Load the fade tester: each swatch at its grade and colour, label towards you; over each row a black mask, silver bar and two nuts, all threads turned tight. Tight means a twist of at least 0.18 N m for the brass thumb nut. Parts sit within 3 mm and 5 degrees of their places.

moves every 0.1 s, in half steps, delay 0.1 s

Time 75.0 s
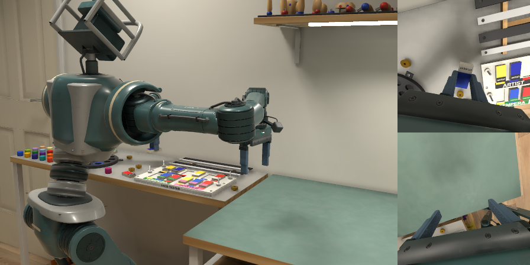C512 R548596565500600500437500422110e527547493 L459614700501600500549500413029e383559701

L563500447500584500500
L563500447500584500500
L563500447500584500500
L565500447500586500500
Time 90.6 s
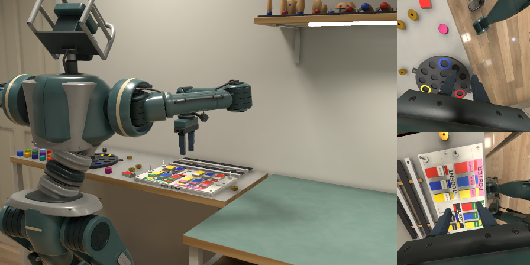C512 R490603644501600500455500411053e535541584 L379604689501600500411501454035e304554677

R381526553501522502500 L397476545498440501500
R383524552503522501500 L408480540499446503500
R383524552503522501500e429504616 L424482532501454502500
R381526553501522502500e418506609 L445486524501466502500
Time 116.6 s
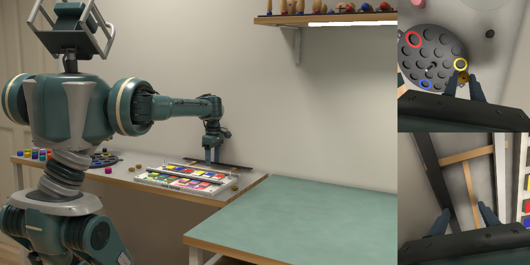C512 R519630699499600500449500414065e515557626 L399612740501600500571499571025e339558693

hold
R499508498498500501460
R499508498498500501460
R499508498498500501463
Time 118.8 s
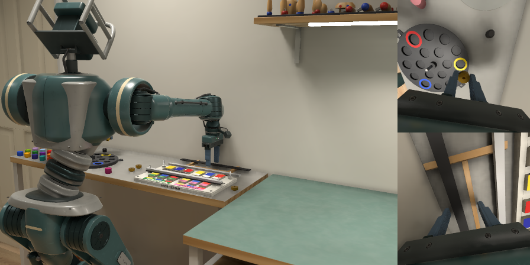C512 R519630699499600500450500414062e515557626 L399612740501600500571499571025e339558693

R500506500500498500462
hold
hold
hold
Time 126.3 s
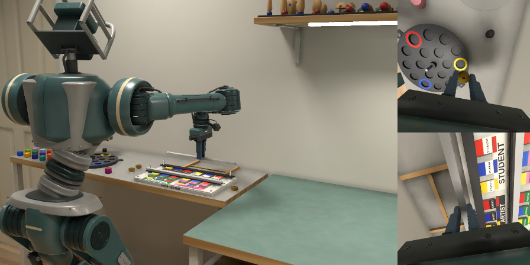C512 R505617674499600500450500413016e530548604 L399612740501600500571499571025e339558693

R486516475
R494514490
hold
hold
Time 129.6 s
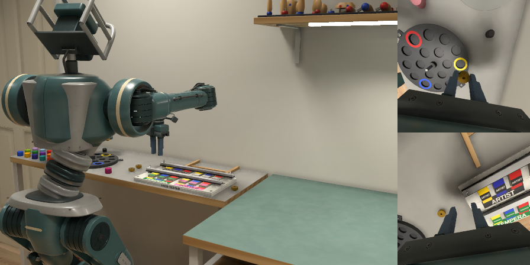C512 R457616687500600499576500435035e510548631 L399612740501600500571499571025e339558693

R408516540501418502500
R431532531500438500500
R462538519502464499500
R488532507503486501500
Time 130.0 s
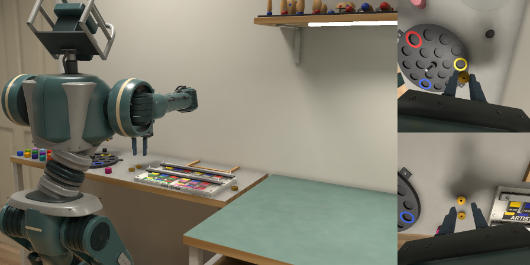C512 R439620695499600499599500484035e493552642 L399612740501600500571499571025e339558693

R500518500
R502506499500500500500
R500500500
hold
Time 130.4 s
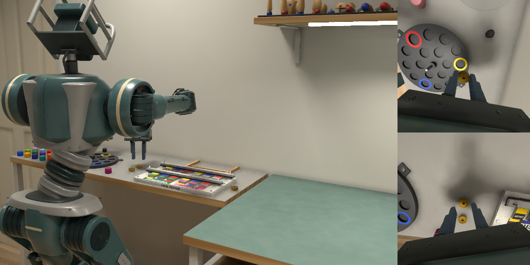C512 R439624695499600499599501486035e491554643 L399612740501600500571499571025e339558693

hold
hold
R500514500
R500528500
R500536500
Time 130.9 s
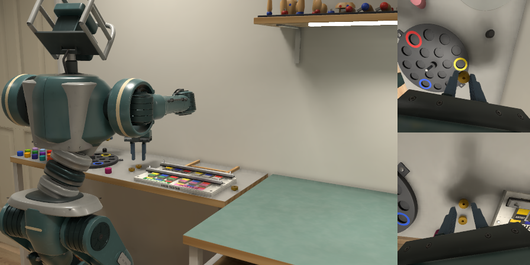C512 R439626695499600499599501486035e491555643 L399612740501600500571499571025e339558693

R500534500
R500528500
R500520500
R500510500
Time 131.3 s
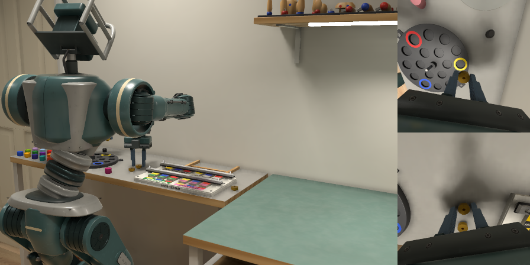C512 R439632695499600499599501486035e490558643 L399612740501600500571499571025e339558693

hold
hold
R500500500500500500465
hold
hold
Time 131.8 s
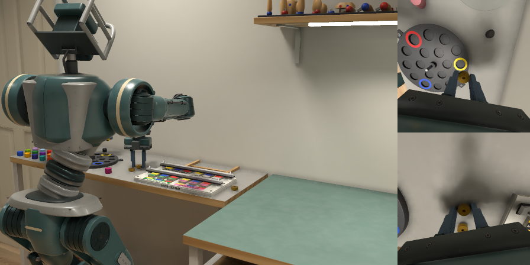C512 R439633695499600499599501486032e490559643 L399612740501600500571499571025e339558693

hold
hold
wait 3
R500478500
R503454497 L503500497
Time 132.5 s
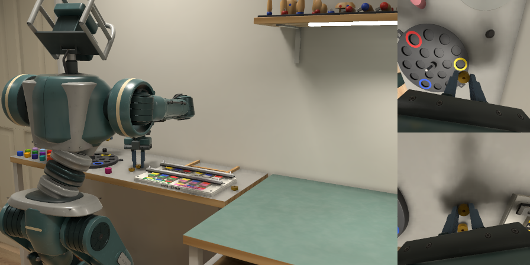C512 R439633695499600499599501486024e490559643 L399612740501600500571499571025e339558693

R518432491 L519500484500496500500
R538426481500502500500e544450481 L541502469500492500500
R567442467 L566504450500488500500
R591470454500502500500 L587504436500484500500
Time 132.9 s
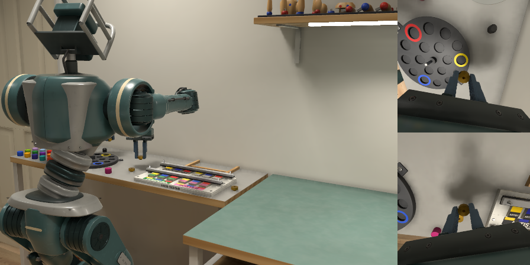C512 R443620694499600500599501486024e495551641 L403612737501600500569499573025e341559693

R606492446500504500500 L600506427500482500500
R610498446 L605506422500482500500
R610500446498504501500 L604506421498482501500e573504499
R610500446 L606506420498480501500e582502496
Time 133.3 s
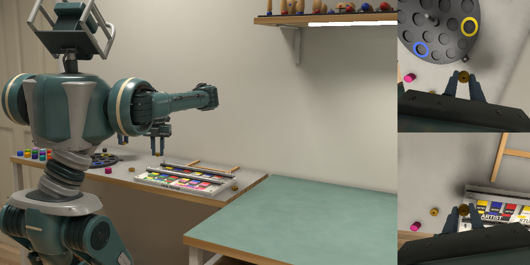C512 R464616683499600501599501484024e514548627 L423613722501600500559499581024e352561694

R609500444499504498500 L606506420500480500500e584504491
R609500444499504498500 L604506421500480500500
R609500444 L604506421499480498500
R610500446498502501500 L602506421499482498500
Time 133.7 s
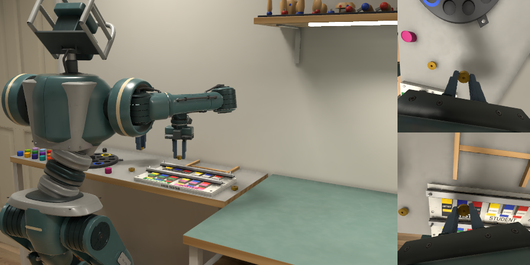C512 R487616671499600500598501481024e527548609 L445615704500600500547500588024e370562692

R610500446500504500500e530496413 L596506426500484500500
R607500445500504500500 L583506438500484500500
R607500445499504498500 L556512457502488499500
R607502445499504498500 L530518478
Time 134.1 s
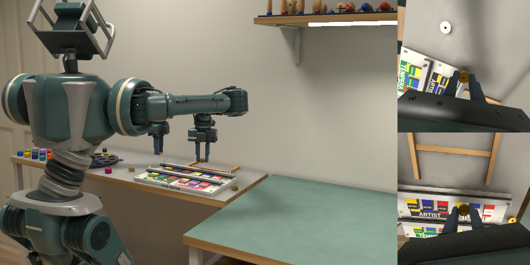C512 R511616660499600500598501479024e534547589 L465616689500600499535501594024e389564684

R597500451 L510514494
R583502459500502500500
R554510473
R527516487
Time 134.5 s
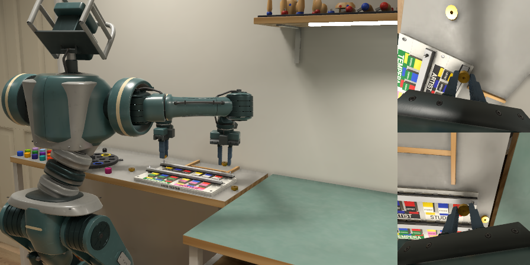C512 R532617650499600500597501477024e536549575 L469619686501600500533500594024e393565682

R509512496
hold
hold
hold
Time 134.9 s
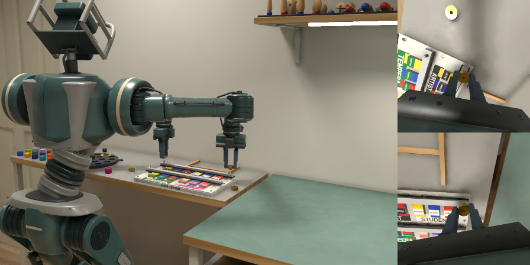C512 R535619648500600500597501476024e536549574 L469619686501600500533500594024e393565682

hold
hold
R498500501
hold
R498500501
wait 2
R500506500 L500506500
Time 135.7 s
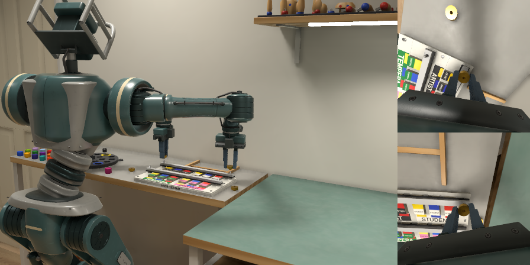C512 R535619648500600500597501476024e536549574 L469619686501600500533500594024e393565682

R502512499 L502512499
R502514499 L502514499
R500512500 L500512500
R500506500500502500500
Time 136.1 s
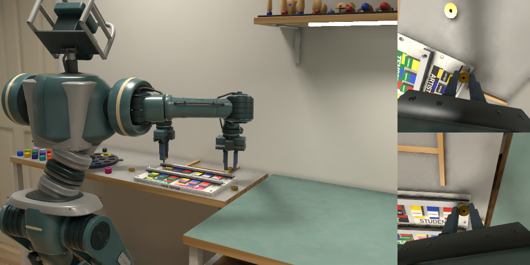C512 R535621648500600500597501477024e536550574 L469621686501600500533500594024e393566682

R500502500 L500502500
hold
hold
R500502500 L500502500
R500504500 L500504500
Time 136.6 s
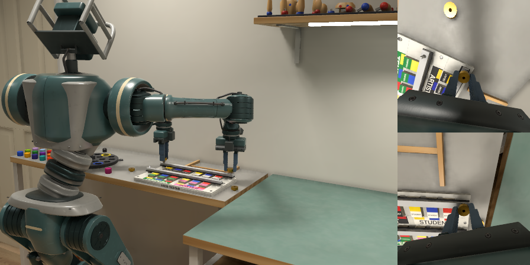C512 R535622648499600500597501476024e536550574 L469622686501600500533500594024e393566682

R500506500 L500506500
R500506500500506500500 L500506500500506500500
R498504501500538500500 L500502500500538500500e501492502
R498502501500574500500 L500502500500574500500
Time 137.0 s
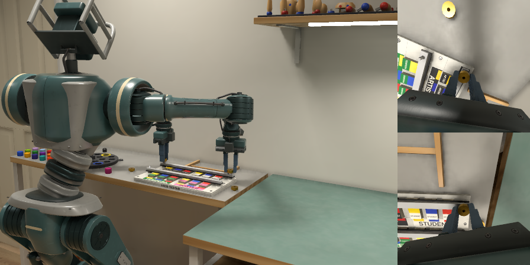C512 R535623648500600500596500471024e536550575 L469622686501600500538500593024e393567681

R498502501501600502500e501496502 L500502500500602500500
R498502501500616500500 L500502500500614500500
R498502501500622500500 L500502500500620500500
R498502501501620502500 L500502500500620500500e503490503
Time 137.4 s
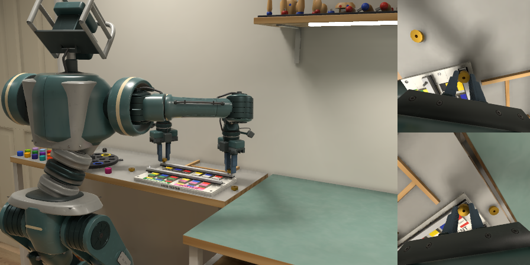C512 R535623648500600500549500413024e536550575 L469622686501600500591499542024e393565682

R498502501501620502500e502498499 L502502499500622500500
R498502501500622500500 L502502499500622500500
R498502501500622500500 L502502499500620500500
R496502501502620499500 L502502499500620500500
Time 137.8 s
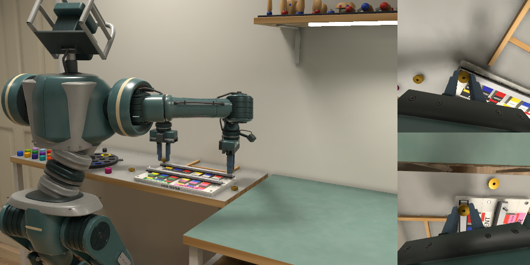C512 R535623648500600499463499407024e536550575 L469623686501600500589500455024e393563682

R497502503502620499500 L502502499500622500500e503490501
R497502503501622502500e501496502 L502502499500622500500
R499502503501622502500 L502502499500622500500
R499502503502620499500 L502502499500622500500
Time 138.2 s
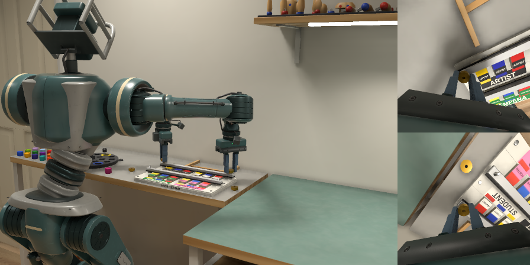C512 R535623648499600500404499471024e536550575 L469623686501600500521500402024e393561683

R499502503502620499500 L502502499500620500500
R499502503500622500500 L502502499500622500500
R499502503500622500500e501496502 L502502499500622500500e504492500
R499502503502620499500 L502502499500620500500
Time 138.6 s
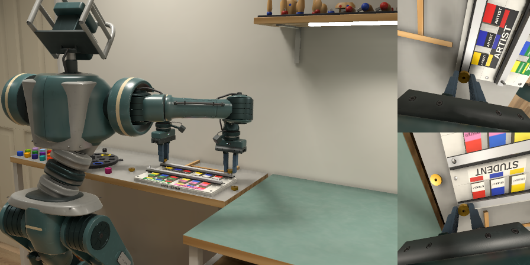C512 R535623648499600499417500556024e536551575 L469623686501600500437500422024e393561683

R499502503502622499500 L502502499500622500500
R501502502500622500500 L502502499500622500500
R501502502500622500500 L502502499500622500500e500492500
R501502502500620500500 L502502499500620500500
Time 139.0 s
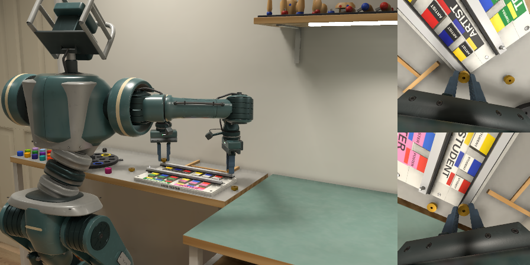C512 R535623648499600500491500600024e536550575 L469623686501600500400501500024e393560683

R501502502500622500500e501496502 L502500499500622500500
R501502502500622500500 L502500499500622500500
R500502500500622500500 L502500499500622500500
R500502500500612500500 L502500499500612500500
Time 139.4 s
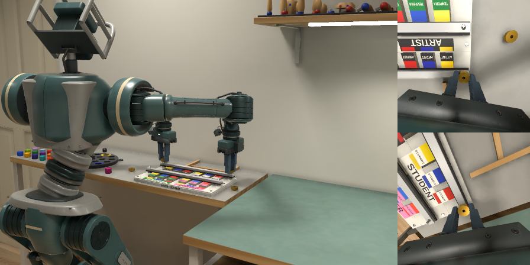C512 R535623648499600500572501569024e536550575 L469623686501600500437501578024e394559683

R500502500500572500500 L502500499500572500500
L502500499500528500500
R500502500500504500500
hold
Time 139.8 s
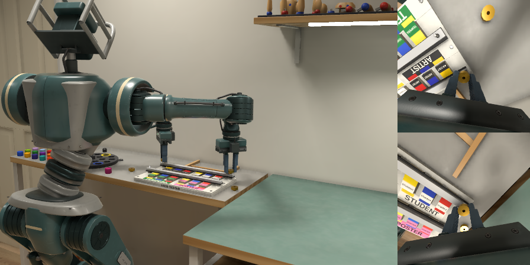C512 R535623648499600500595501532024e536551575 L469623686500600500476500597024e394559683

R500502500500498500510 L502502499500496500510e500494500
R500502500500484500509 L502502499500482500509e500494500
R500502500500464500500 L502502499500464500500
R500500500500430500500e501494504 L500498500500428500500
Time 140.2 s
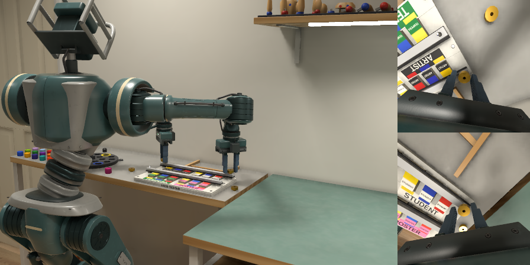C512 R535623648499600500592501540033e536551575 L469623686500600500468500595033e394559683

R500498500500398500500 L498498501500396500500
R501498502500382500500 L498500501500382500500
R500500500500380500500 L498502501500380500500e503500501
R500500500500378500500 L500500500500378500500
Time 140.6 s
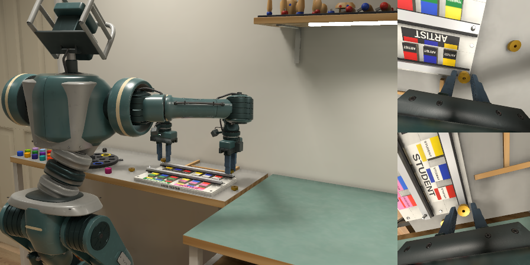C512 R535623648499600500541501591033e536550575 L469623685501600500412501548033e394560683

R500500500500378500500e501498502 L501498502500378500500
R500500500500380500500 L500500500500380500500
R500500500500380500500 L500500500500380500500
R499500498500378500500 L500500500500378500500e500502500
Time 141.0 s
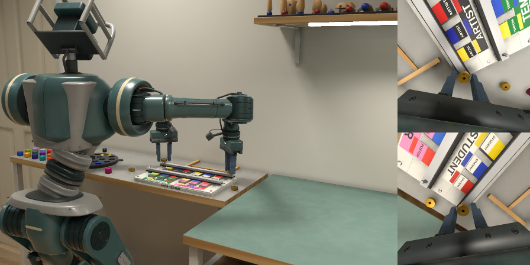C512 R535623648499600500454500589033e536550575 L469623686501600500408501462033e393560683

R499500498500380500500e502494499 L498500501498380501500
R500500500500380500500 L498500501500380500500
R501500502500378500500 L498500501500378500500
R500500500500378500500 L499502498500378500500
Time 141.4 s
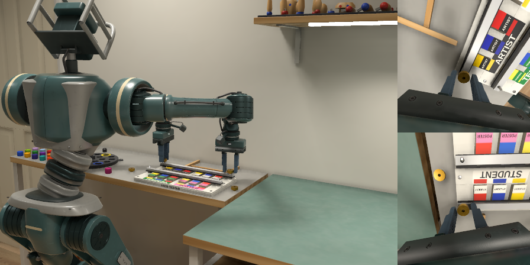C512 R535623648500600500402500521033e536550575 L469623686501600500471500404033e393561683

R500500500501378502500 L500500500498378501500e502502499
R500500500501378502500 L500500500498378501500
R502500499500378500500e501496502 L500498500500378500500
R500500500500378500500 L499500498501378502500
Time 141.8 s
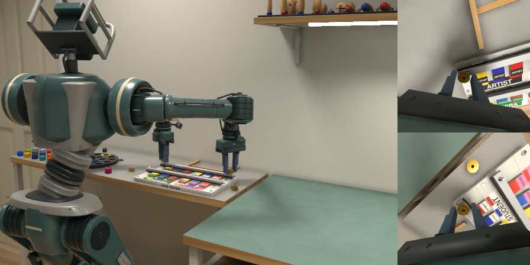C512 R535623648499600500423500436033e536551575 L469623686501600499557499418033e393562683

R500500500500380500500 L500500500500380500500
R500500500500378500500 L500502500500378500500e500506500
R500500500500378500500e501498502 L498500501500378500500
R500500500500378500500 L500498500500378500500
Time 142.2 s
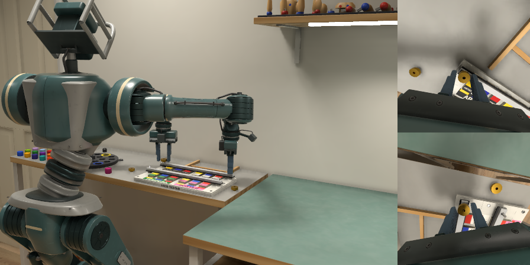C512 R535623648499600500502500400033e536550575 L469623686501600500600499493033e393564682

R500500500500380500500 L500500500500380500500
R500500500500380500500 L500502500500380500500
R500500500500390500467 L500502500500390500467e500506500
R499500498500444500500e501496502 L498500501500444500500
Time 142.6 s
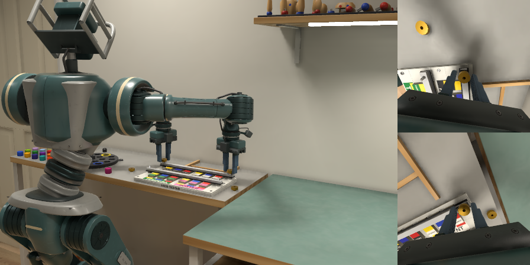C512 R535623648499600500578501437033e536550575 L469623686501600500569500573033e393565682

R500498500500508500500 L498498501500508500500
R498498501500566500500 L499500498500566500500
R500498500500602500500 L499500498500604500500
R500498500500618500500 L499500498500620500500
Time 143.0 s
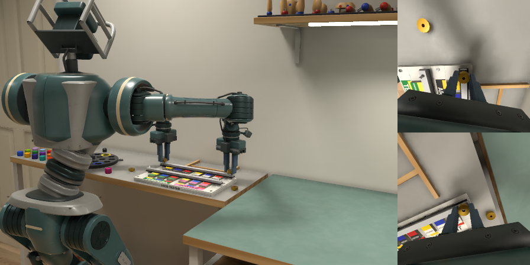C512 R535623648499600500567500425024e536550575 L469623686501600500579499561025e393565682

R500498500500622500500e501496502 L499500498500622500500
R500498500500622500500 L499500498500624500500
R500498500500620500500 L499500496500624500500e501488504
R500498500500622500500e501500502 L497500497500624500500
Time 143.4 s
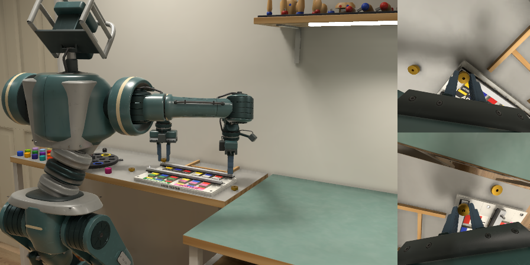C512 R535623648499600500484500401024e536550575 L469623686501600500597499477024e393564682

R500498500500622500500 L497500497500624500500
R500498500500622500500 L497500497500624500500
R500498500500620500500 L497500499500624500500
R499498498500620500500 L497498499501624502500
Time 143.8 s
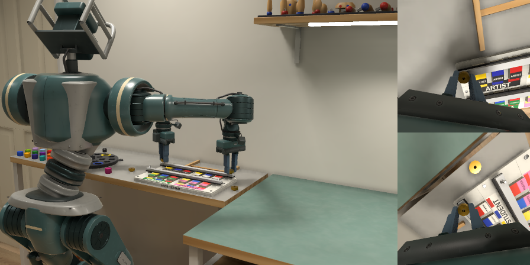C512 R535623648499600500413499450024e536550575 L469623686501600500543499410024e393562683

R499498498500622500500e501494502 L497498499501624502500e503488501
R499498498500622500500 L497498499500622500500
R497498499500622500500 L497498499500622500500
R497498499500622500500 L497498499500624500500
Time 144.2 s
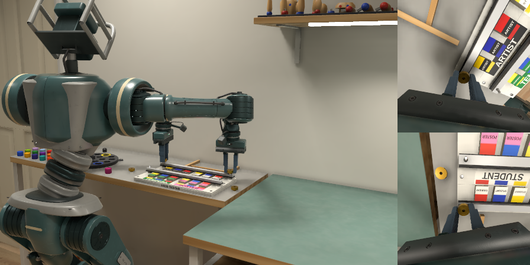C512 R535623648499600500407499536024e536550575 L469623686501600500457500410024e393561683

R497498499500622500500 L497498499500624500500e503490501
R497498499500620500500 L498498501500622500500
R497500499500622500500 L498498501500624500500
R497500499500620500500e501496504 L498498501502620499500
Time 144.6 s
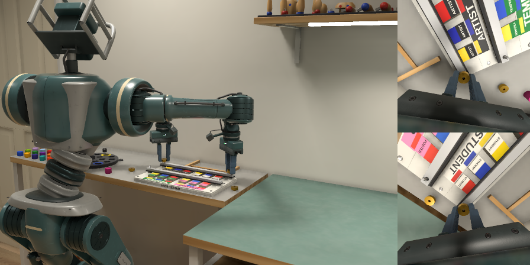C512 R535623648500600500470500595024e536551575 L469623686501600499402500478024e393560683

R497500499500622500500 L498498501502622499500
R497500499500620500500 L498498501500620500500e503490501
R498500501500620500500 L500498500500622500500
R498500501500622500500 L500498500500622500500
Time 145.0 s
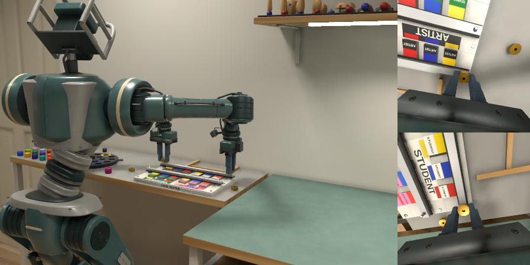C512 R535623648500600500555500583024e536550575 L469623686500600500421501562024e393559683

R498500501500614500500 L500498500500614500500
R498500501500572500500e501494504 L500498500500572500500
R498500501500526500500 L500498500500526500500
hold
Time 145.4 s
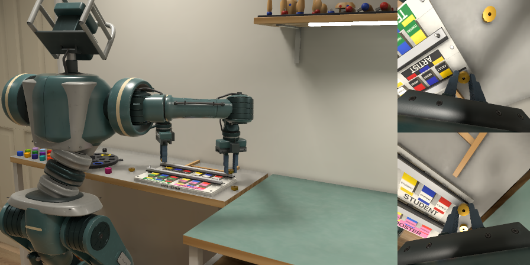C512 R535623648500600500594500533024e536550575 L469623686500600500475500597024e393559683

hold
hold
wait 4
R498500501500484500510 L500496500500484500510
R498500501500462500509 L500496500500464500509
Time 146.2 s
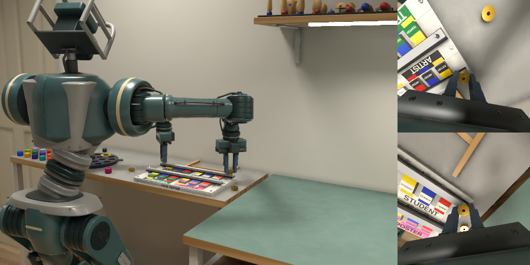C512 R535623648500600500594500533024e536550575 L469623686500600500474500597024e393559683

R498500501500428500500 L500498500500430500500e498494501
R500500500500398500500 L499502498500398500500
R500500500500382500500 L500500500500382500500
R502498499500380500500 L500500500500380500500
